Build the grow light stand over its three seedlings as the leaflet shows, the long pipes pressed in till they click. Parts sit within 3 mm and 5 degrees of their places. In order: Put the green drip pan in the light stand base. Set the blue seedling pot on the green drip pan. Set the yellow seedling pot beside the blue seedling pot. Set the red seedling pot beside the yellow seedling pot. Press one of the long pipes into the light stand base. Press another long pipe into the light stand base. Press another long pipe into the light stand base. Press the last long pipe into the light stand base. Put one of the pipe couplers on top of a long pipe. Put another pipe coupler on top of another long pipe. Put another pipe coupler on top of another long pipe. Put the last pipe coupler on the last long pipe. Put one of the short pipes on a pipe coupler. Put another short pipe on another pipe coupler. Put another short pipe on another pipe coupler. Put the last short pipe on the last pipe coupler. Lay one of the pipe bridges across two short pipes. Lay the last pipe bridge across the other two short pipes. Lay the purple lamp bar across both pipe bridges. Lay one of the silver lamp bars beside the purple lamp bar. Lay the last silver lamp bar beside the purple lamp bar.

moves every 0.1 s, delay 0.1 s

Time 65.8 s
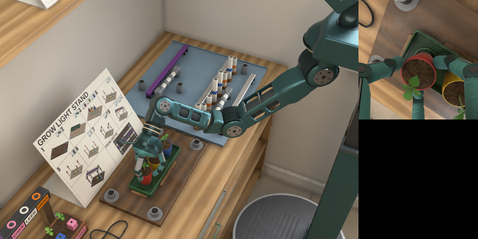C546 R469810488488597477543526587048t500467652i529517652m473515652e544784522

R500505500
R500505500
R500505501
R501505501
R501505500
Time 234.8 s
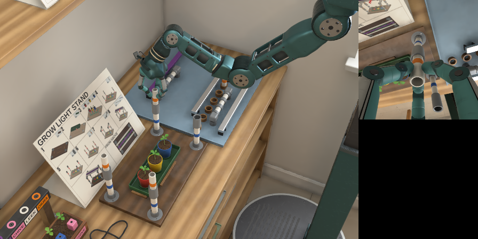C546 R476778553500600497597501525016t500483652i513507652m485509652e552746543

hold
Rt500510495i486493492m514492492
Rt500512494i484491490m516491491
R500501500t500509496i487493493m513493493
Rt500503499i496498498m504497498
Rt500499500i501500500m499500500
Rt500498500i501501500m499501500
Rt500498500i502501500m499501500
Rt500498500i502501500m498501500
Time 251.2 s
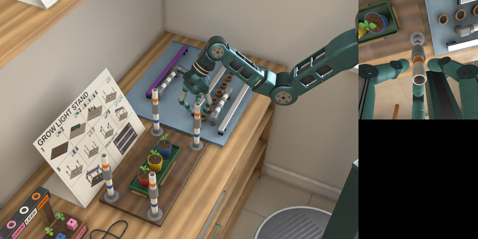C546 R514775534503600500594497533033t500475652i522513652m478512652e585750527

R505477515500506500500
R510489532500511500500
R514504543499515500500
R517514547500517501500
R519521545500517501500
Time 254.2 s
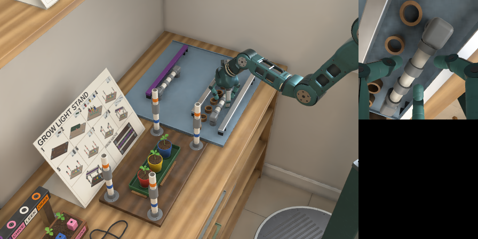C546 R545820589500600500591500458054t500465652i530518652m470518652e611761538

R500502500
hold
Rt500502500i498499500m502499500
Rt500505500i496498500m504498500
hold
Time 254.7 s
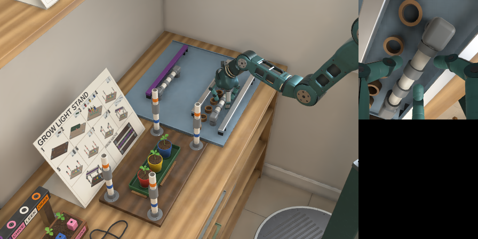C546 R545821589500600501591500458052t500466652i530517652m470517652e611761537

Rt500505500i496498500m504498500
Rt500504500i496498500m504498500
Rt500504500m504498500
Rt500505500i496498500m504498500
Rt500505500i496498500m504498500
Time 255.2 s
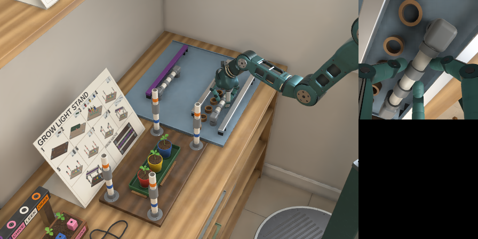C546 R545821589500600501591500458039t500473652i524514652m476514652e611761537

Rt500502500m504498500
Rt500499500i496498500m500500501
Ri496497500m499500500
Ri495497500
Ri495497500
Rt500503499i497498499m504498499
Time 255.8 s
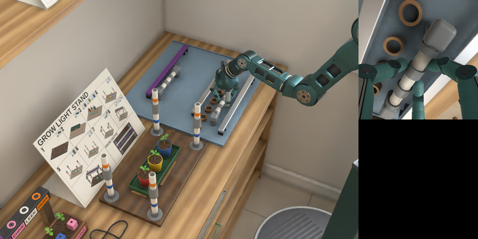C546 R545821589500600501591500458035t500473653i520512653m477513653e611761537

Rt500508497i493496496m509495496
Rt500512495i489493493m514492494
R500499500t500513495i488493493
R500495500i490494495m509495496
R500491500i493495496m506496497
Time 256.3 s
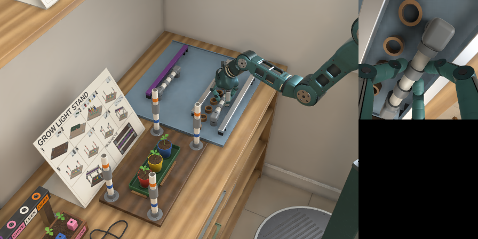C546 R545821589500600500591500458026t500473652i515509650m484509650e611761537

R500488500i491495496m508495496
R500486500
R500483500
R500482500
R500488500
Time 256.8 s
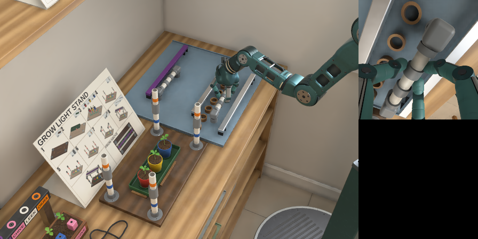C546 R545815589500600501591500458025t500473653i515509650m485509650e611761537

hold
hold
hold
R498486495500497500500
R496472489500492500500
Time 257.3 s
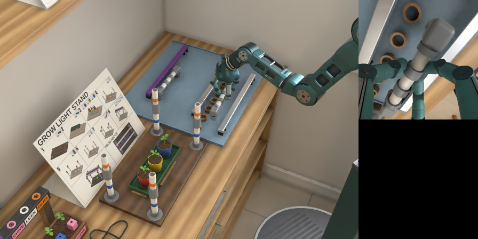C546 R545812589500600500591500458025t500473653i515509650m485509650e611761538

R493465483500488501500
R491467479500485501500
R489469477499483500500
R488471478499482500500
R487472479499482500500
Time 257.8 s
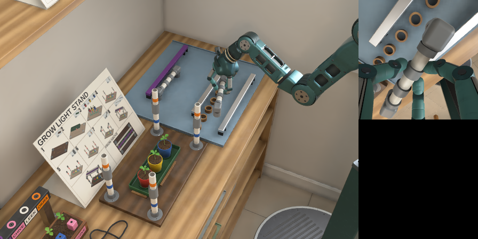C546 R541795579499600500598501481025t500473653i515509650m485509650e608760537

R486473480499482500500
R485474480499482500500
R484475481499482501500
R483476482499481501500
R481477483499481500500
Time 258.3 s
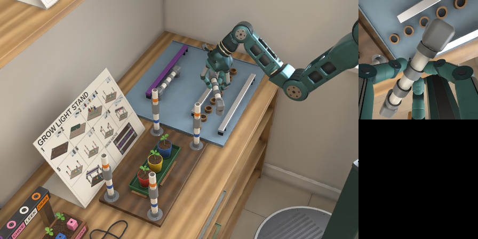C546 R533782569498600499599502513025t500473653i515509650m485509650e601757539

R480477484499482500500
R478478485499482500500
R477479486499482500500
R476480486499482500500
R475480487499481501500
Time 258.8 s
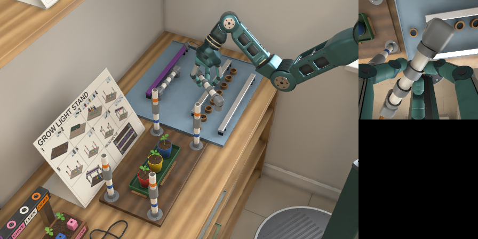C546 R522770561499600498589502545025t500473653i515509650m485509650e589749542

R473481488499481501500
R471482489499482501500
R470483489499482500500i491494495m507495496
R469485490500482500500
R468487491500483501500
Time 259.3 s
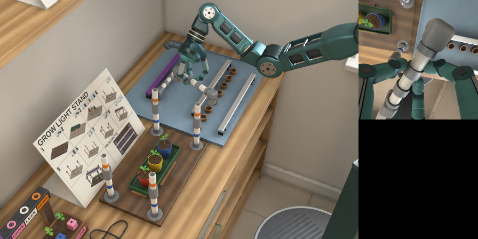C546 R508761555499600496569503572025t500473653i515509650m485509650e575735544

R468490492499484501500
R469493492499485500500
R473500494500487500500i492494495
R478507495500489500500i492494495m507495497
R487508497i492494495m507495497
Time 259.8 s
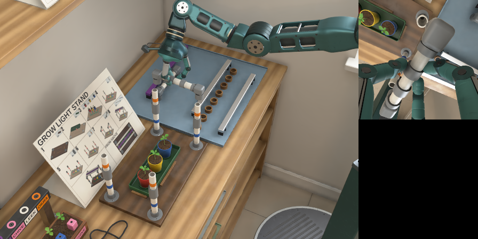C546 R492759551500600496548504588025t500473653i515508650m485509650e562714545

R495503499500498501500i492494496m507495497
Ri492494495m507495496
Ri492494496m507495496
Ri492494495m507495496
Ri492494495m506495496
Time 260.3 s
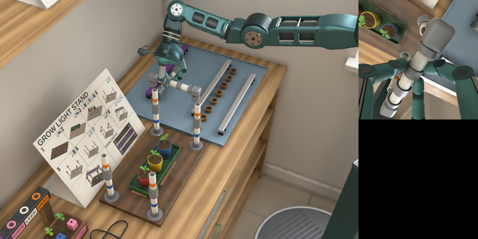C546 R490760550500600496545504589025t500473653i515508650m485509650e559706545

R501501500i492494495m506495496
Ri492494496m506495496
Ri493494496m506495497
Ri493494496m506495497
Ri492493496m506495497
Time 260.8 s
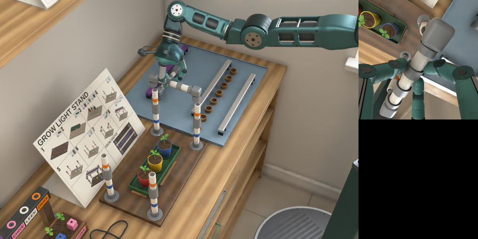C546 R490760550500600496545504589025t500473653i515508650m485509650e560707545

Ri492493496m506495497
R500500499i493493496m506495497
R501501497500500499500i493493495m506495496
R502503496i493493495m506495496
R502503495i493493495m506495496
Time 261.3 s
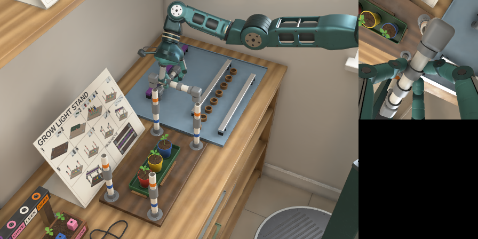C546 R490761550501600496545504589025t500473653i514508650m485509650e560707545

R502503495i493493496m506495497
R502503495500500499500i493493496m506495497
R502503496i493493496m506495497
R501503496i493493496m506495497
R501504497i493493496m506495497
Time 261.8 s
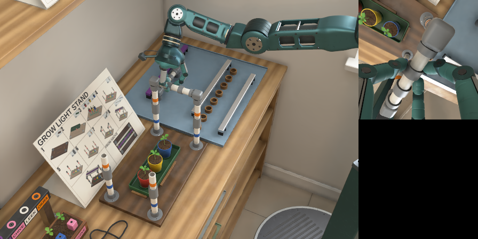C546 R491762548502600496545503589025t500473653i515508650m485509650e560710543

R500505499i493493496m506494497
R500506500i493493496m506494497
R501506501i493493496m506494497
R501506500i493493496m506494497
R500505500i493493496m506494497
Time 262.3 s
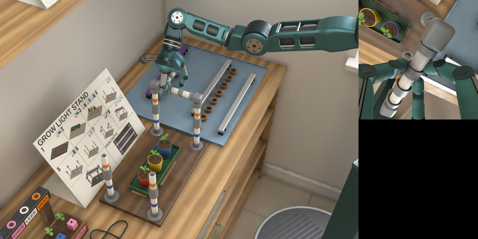C546 R491765547502600496545503589025t500473653i515508650m485509650e560711543

R500505500i493493496m506494496
R500505500i493493496m506494496
R501506500i493493496m506494496
R501506500i493493496m506494497
R500505500i493493496m506494497
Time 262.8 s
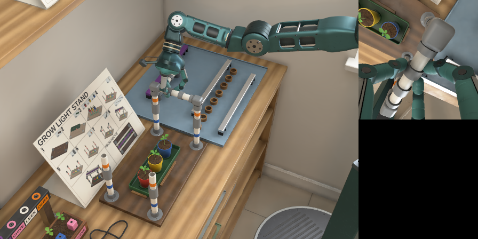C546 R491768547502600496545503589025t500473653i515508650m485509650e560711543

Ri493493496m506494497
Ri493493496m506494497
Ri493492496m506494497
Ri493492496m506494497
Rt500508497i496495498m503496498
Rt500501500i499499500m501499500
Rt500499500i501500500m499500500
Rt500499500i502501500m498501500
Rt500499500i502501500m498501500
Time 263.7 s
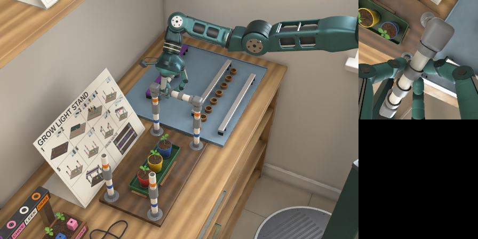C546 R491769547501600496545503589026t500471653i515509650m485509650e560711543

Rt500498499i503502500m497502500
Rt500493499i511506501m490506501
Ri511506501m488507501
Rt500497500i509505502m491505502
Rt500502500i505503501
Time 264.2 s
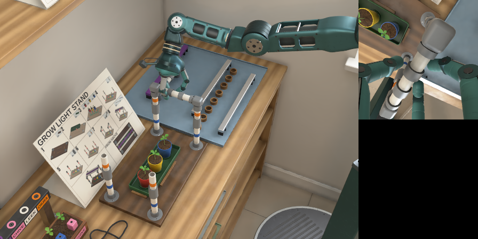C546 R491769547502600496545503589044t500465652i524514651m476514651e560711543

R500496500
R500486500
R500476500t500503500i499499500m501499500
R501470500t500503499i496498499m504497499
R501467500t500501500i500500501m501500500
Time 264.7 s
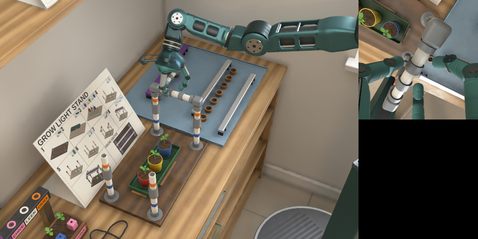C546 R491764547501600496545503589049t500467652i528516652m472516652e560711543

R500463500t500502499i497498499m503498499
R500467500t500500501i501500501m499501501
R500481500
hold
hold
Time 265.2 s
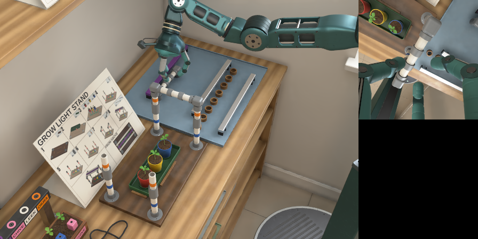C546 R491749547501600496545503589045t500469652i527515652m473515653e559707543

R500500500
hold
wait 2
R500499500
hold
hold
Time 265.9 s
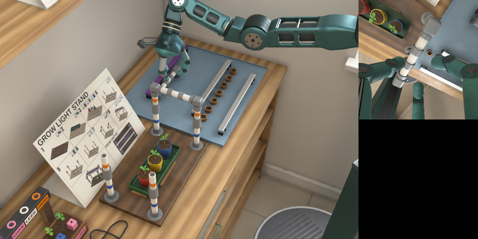C546 R491749547501600496545503589046t500469653i527516653m473516653e559706543

hold
B501500502
B505500511
B511500526
R499501500 B518501543
R497502500500499499500 B523501557
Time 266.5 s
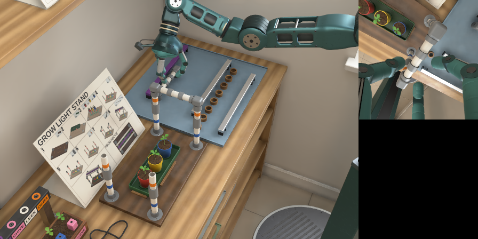C546 R488748542501600496541503591046t500469653i527516653m473516653e556706542

R497502499 B528502568
B530502575
R500500498 B532503579
B532503578
B531502573
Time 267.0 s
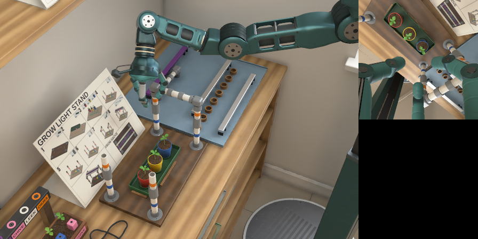C546 R472749512503600497516503599046t500469653i527516653m473516653e539705530

B528502565
R500500501 B524502556
B518501543
R501499501 B511501526
B505501511
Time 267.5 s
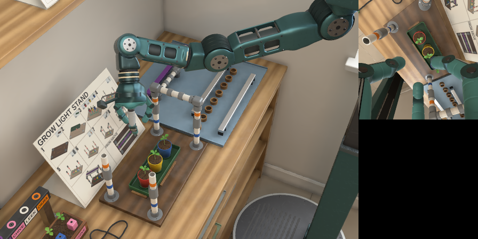C546 R464749486504600498496503600046t500469653i527516653m473516653e526705516

R502498502
hold
hold
hold
hold
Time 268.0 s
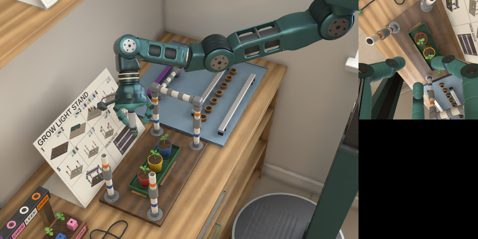C546 R465749486504600497495503600046t500469653i527516653m473516653e525705515

hold
hold
hold
R501502500 B500500500
R500508500e500508500
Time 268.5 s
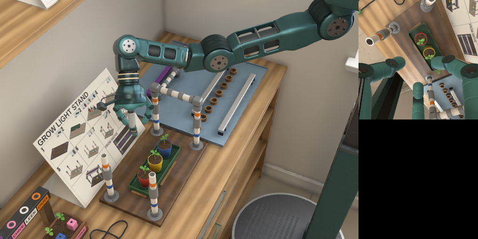C546 R465749486504600497495503600046t500469653i527516653m473516653e525705515

R499516500e500516500
R500524500e500523500
R500527500e501524500
R500525500e501522500
R500521501e500520500
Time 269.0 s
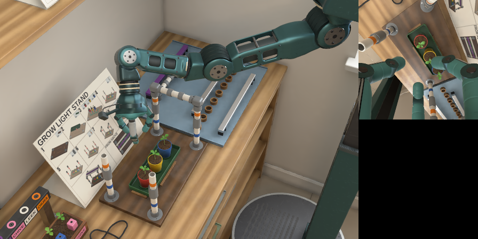C546 R465759486504600497495503600046t500469653i527516653m473516653e526713515

R500519501e500520500
R500519500e500520500
R500519500e500520500
R500516500e499519500
R500509500e499514500
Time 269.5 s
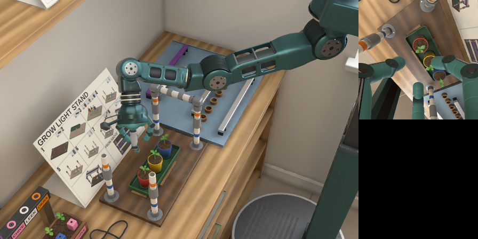C546 R465769486504600497495503600046t500469653i527516653m473516653e526724515

hold
hold
hold
hold
R497490510500505500500
